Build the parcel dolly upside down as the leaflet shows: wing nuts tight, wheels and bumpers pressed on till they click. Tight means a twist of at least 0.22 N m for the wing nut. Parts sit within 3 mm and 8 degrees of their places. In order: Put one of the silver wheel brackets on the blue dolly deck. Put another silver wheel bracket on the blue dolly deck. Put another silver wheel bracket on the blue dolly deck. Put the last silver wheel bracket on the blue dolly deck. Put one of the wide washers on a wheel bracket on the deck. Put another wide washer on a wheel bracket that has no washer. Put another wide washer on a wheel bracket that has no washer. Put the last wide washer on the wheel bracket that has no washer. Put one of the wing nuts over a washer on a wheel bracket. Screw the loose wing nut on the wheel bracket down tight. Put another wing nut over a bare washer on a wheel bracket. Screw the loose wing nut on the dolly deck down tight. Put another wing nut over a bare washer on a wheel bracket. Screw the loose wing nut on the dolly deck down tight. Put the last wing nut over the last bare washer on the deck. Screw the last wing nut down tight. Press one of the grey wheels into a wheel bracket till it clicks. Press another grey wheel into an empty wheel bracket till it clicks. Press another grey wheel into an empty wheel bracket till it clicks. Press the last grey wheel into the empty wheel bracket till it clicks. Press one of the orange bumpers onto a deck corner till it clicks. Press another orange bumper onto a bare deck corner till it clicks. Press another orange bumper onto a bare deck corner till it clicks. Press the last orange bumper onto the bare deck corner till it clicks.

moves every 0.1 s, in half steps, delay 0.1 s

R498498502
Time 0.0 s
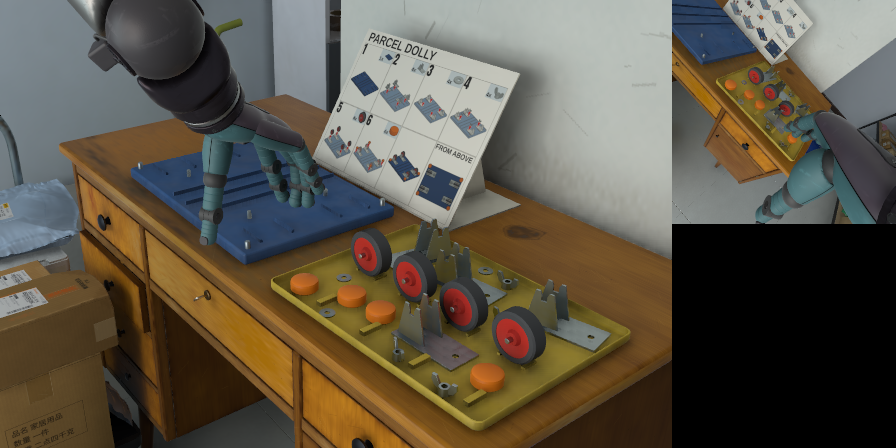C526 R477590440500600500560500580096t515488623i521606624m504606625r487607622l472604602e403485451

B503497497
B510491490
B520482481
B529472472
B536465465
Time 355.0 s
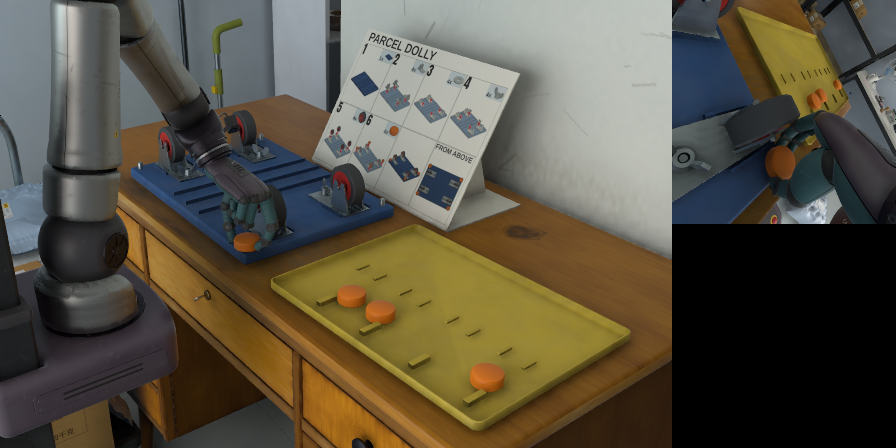C526 R463656555494598483591499459037t511522624i524573625m506574625r490543556l478542551e423542512

R500498498t499495500i500504500m500504500
Rt502492500i500507500m500506500r500498504l500498504
Rt503494500i500507500m500504500r500499504l500499503
Rt503497500i500501500m500501500r500498507l501498506
Rt502500500m500499500l501500503
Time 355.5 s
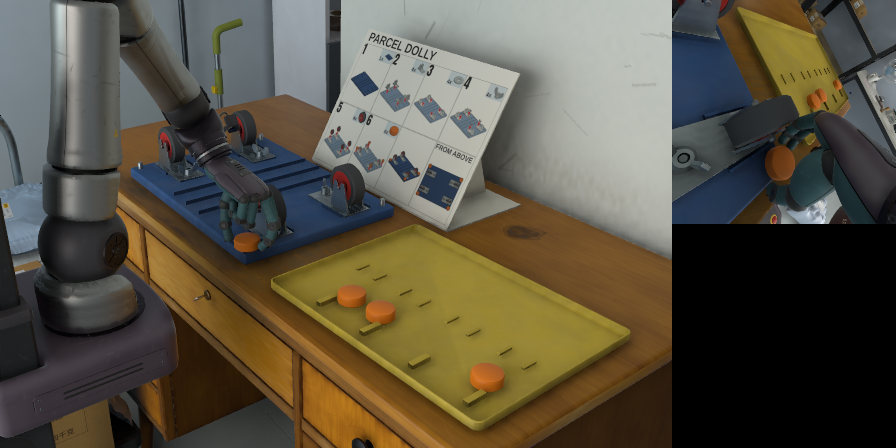C526 R463656555494598483591499459053t513514624i523581625m506581625r490541559l478541554e423542512

R499498494508500497500r500500503l500500503
R499498492519500493500r500500502l500500502
R500498488526500489500r500500502
R500498488528500490500
R499498490521500493500r500500501l500500501
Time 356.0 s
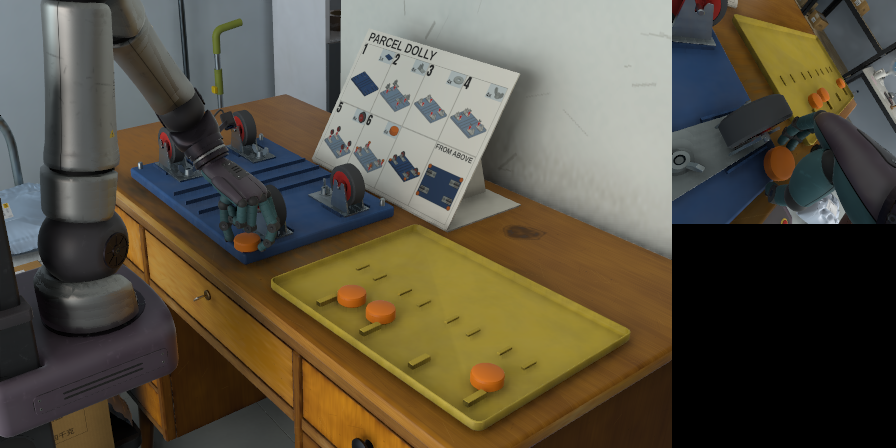C526 R463656554497600492591499459051t514514624i523579625m506580625r490540565l478540558e421541508

hold
Rl500499501
hold
hold
Rt501506500i500495500m500494500
Rt501503500i500499500m500498499l501500500
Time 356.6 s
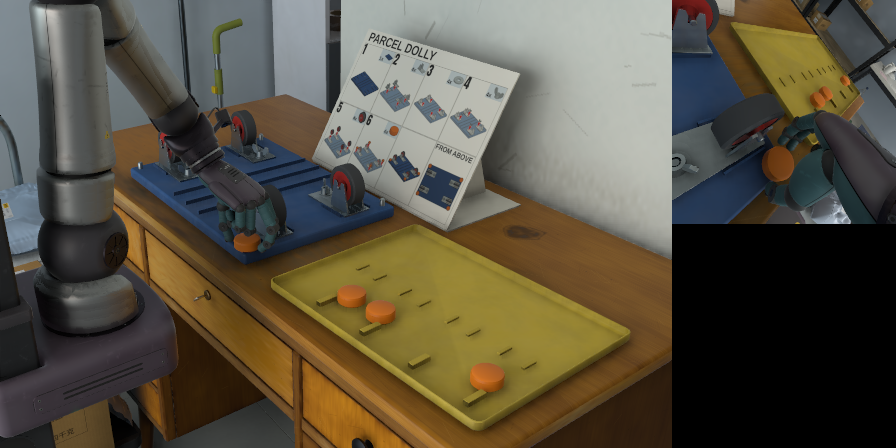C526 R463655554500600500591500459050t514514624i523579625m506580625r490540566l478539560e419540504

Rt501515498i500493499m500493498r500500499l501501498
Rt500504500i500496500m500495500r500500501l501500500
Rt500498501i500496501m500497501r500500501l500500501
Rt501508499i500497500m500498500r499500500l500500501
Rt502524494i499491498m500492497r500500497l500500498
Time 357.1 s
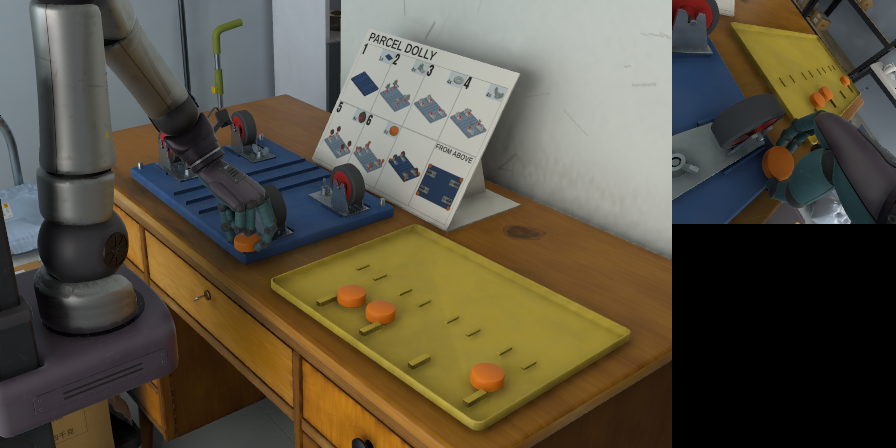C526 R463655554500600500591500459040t515518624i523573626m506573625r490540566l479539560e419540504

Rt504537488i499485496m500486495r500500497
Rt504536487i498483495m500485494r500500497l501500497
Rt504537486i498481495m499483494r500500497
Rr500500497l501501498
Rr500500497l500500498
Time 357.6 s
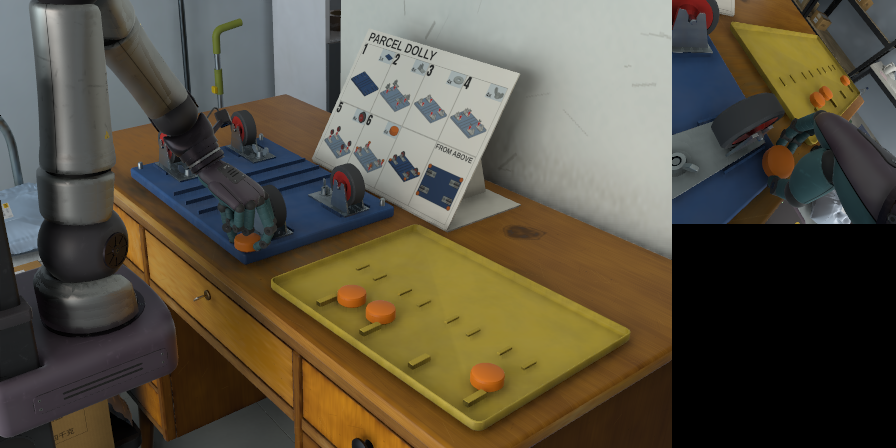C526 R463656554500600500591500459035t515523624i524573625m506572624r490540562l479539556e419540504

Rr500500497l500500498
hold
Rr500501498l500501498
R502502498
R502508498
R502516498t504536487r499501498l500501499
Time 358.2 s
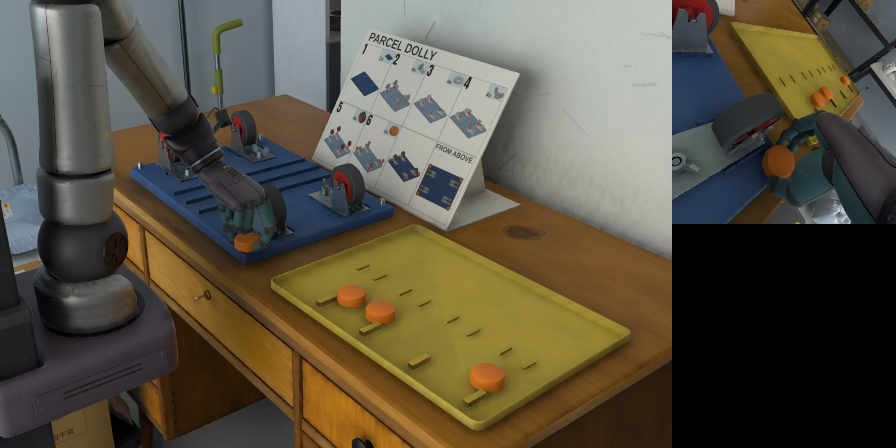C526 R463656554500600500591500459035t515522624i524573625m505572624r490541558l479540552e419540504

R502522498
R502526498
R500526498r500502499l500501499
R502522498
R500512498
R500502498
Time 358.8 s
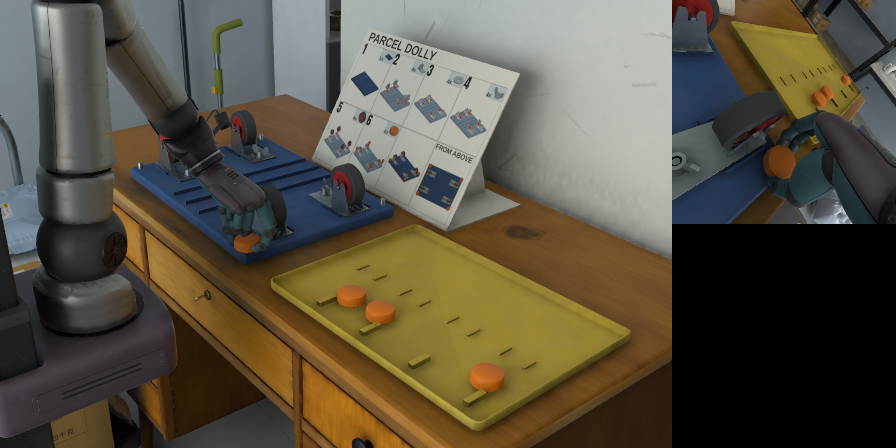C526 R463657554500600500591500459035t514522624i523572625m505571623r490543556l478542551e420540505

R500496498
R502494498
R502494498
hold
hold
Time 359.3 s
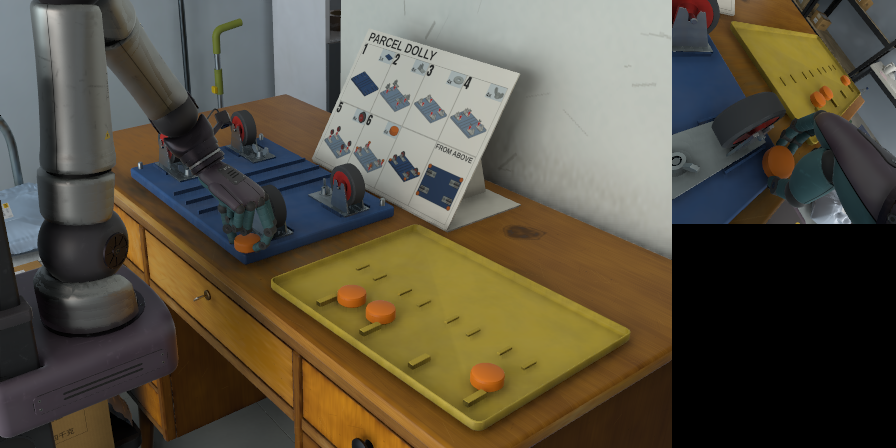C526 R463656554500600499591500459035t515522624i524572625m505571624r490543556l478542551e419541504

hold
R502494498t504534488i498483496m501485495
R502492498
R502490498
Rt503533489i499484496m500486495
Rt503532489
Rt503531490i498485497
Rm499487495
Rt502530491i498486497m499487496
Rt502523494i499489498m500490497
R500490498t501508498i500496499m501497499
R500490498t500499500i500501500m501501500
Rt500498500i500503500m500503500
Rt500496500i500505500m500505500
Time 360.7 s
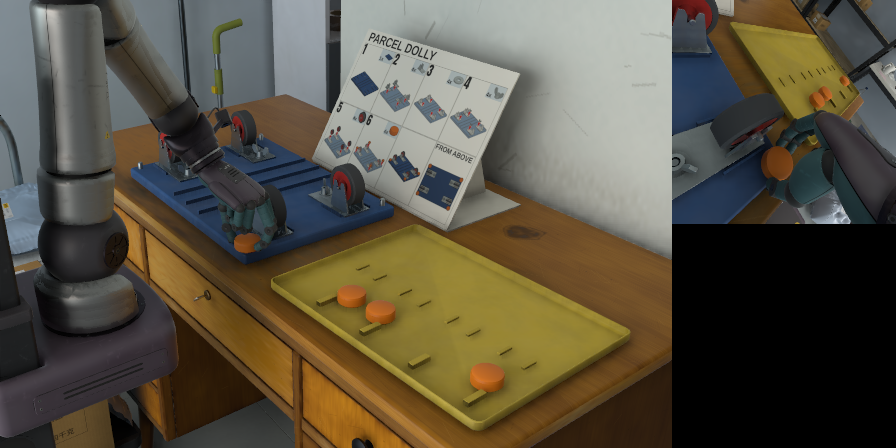C526 R463655554500600499591500459040t515519625i524574625m506573625r490543556l478542551e419540504

R500496498t500492500i500509500m500509500r500498504l501498503
Rt500494500i500505500m500506500l501497504
Rt500497500m500502500r500498507l500499503
Rt500501500r500500504l500499502
R500496498r500500502l500500502
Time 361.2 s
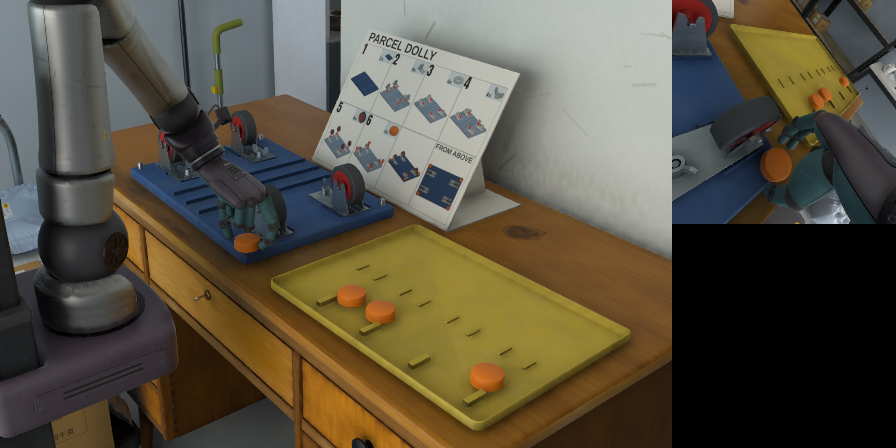C526 R463654554500600500591500459054t515512625i524581626m506581625r490541562l478540555e419540503

R505478493r500500502
R515458482500498500500r500499503l500500502
R540444459500496500500r500500502
R563442434500492500500t500499500i500501500m500502500r500500502l500500502
R584450415500490500500
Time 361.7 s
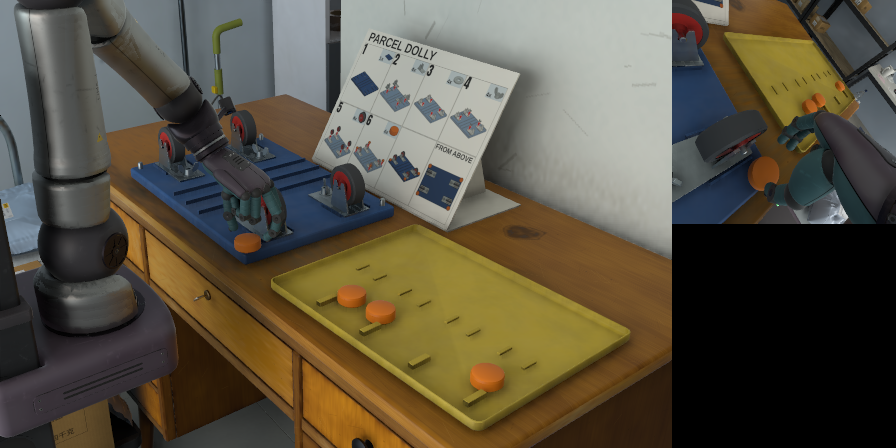C526 R466648550500600500592500460053t515513625i524581626m506580625r490540565l478540557e416540497

R596462402500490500500
R601472397500490498500t500499500l501500501
R603480393500490498500
R603486393500488498500
R605492393500488498500
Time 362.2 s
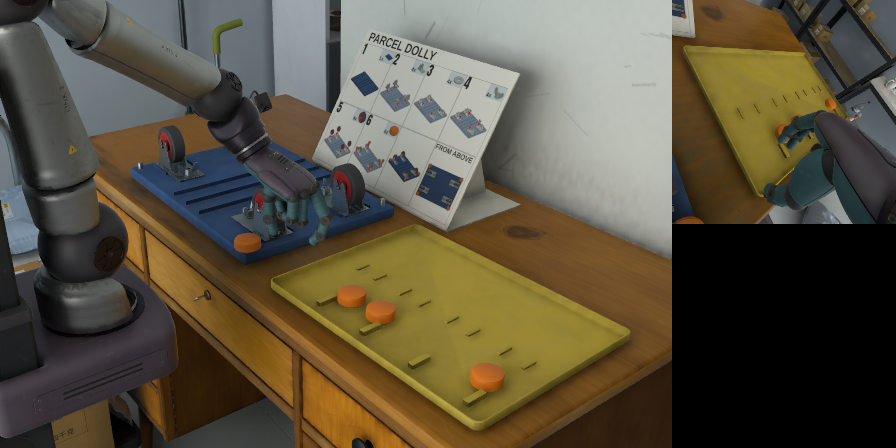C526 R485642531499600500594501466055t515512625i524582625m506582625r490540566l479540559e407541486

R605494393500488498500
R608496391500490498500
R608498391500490498500
R608500391500490498500
R608502391498488498500
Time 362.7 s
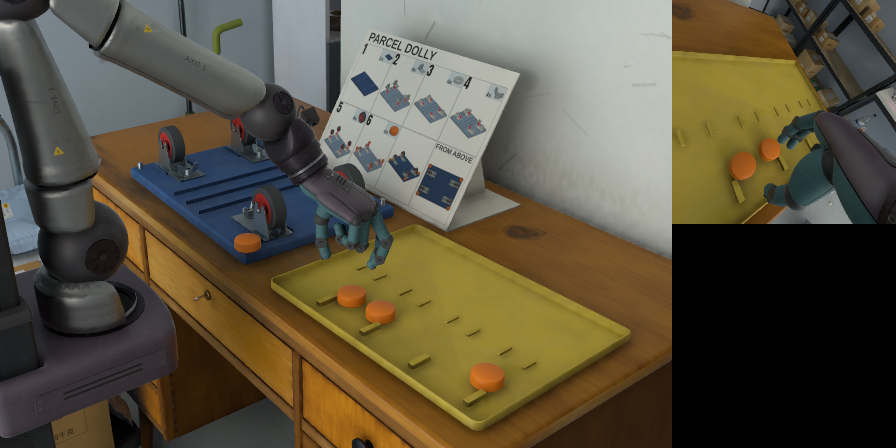C526 R506641511499600501597501474055t515512625i524582625m506582625r490540566l479540559e408540490

R608502391498488498500
R608504389499490496500
R610506390499490496500
R608512389499490496500
R608520391498488498500
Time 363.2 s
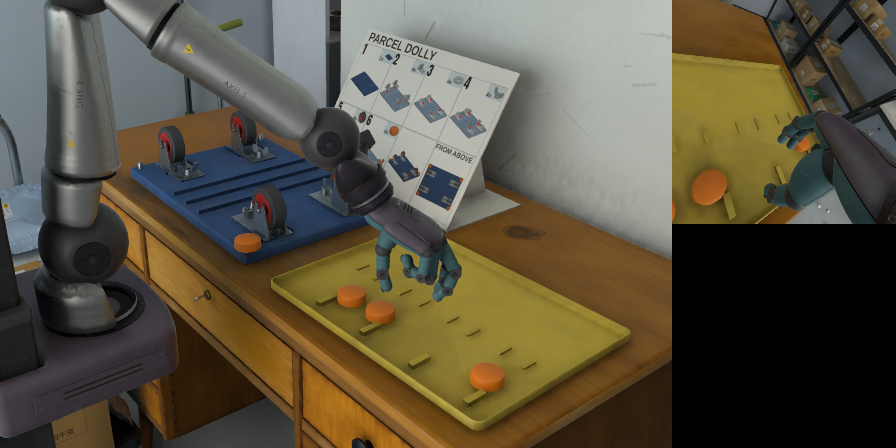C526 R527642490499600500598501481055t515512625i524582625m506582625r490540566l479540559e425541501

R601532397500488498500
R593544406500488498500
R572552427
R549554450500494498500
R526540473
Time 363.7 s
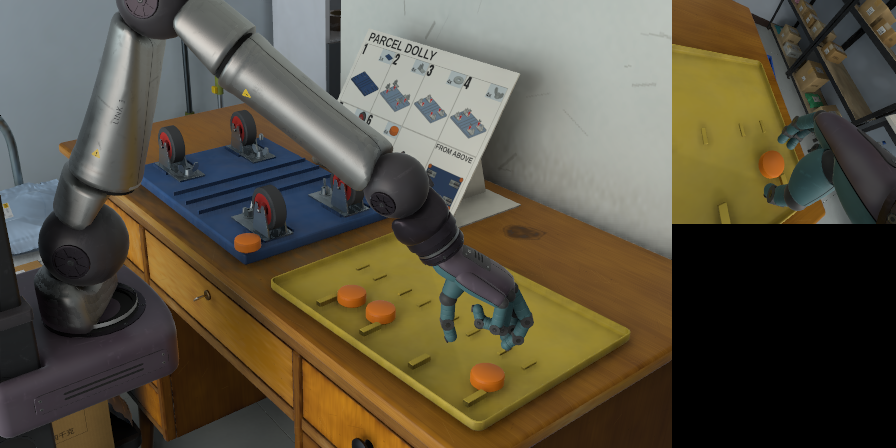C526 R546649471500600500599500488055t515512625i524582625m506582625r490540566l479540559e448546494

R510524489
hold
hold
hold
hold
